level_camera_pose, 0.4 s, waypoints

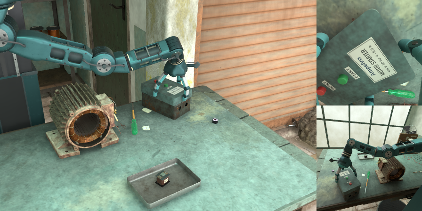R 78 680 1326, -2 100 6, -30 5 -95, 128, tips 0 -77 153, 51 29 153, -70 40 153. Camera 1626, 1 49 87, 100 -2 0
R520670581498600506470505405128t500500500i500500500m500500500

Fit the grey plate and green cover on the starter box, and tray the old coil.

R520672581497600505473504404114t501520503i485484498m516484505
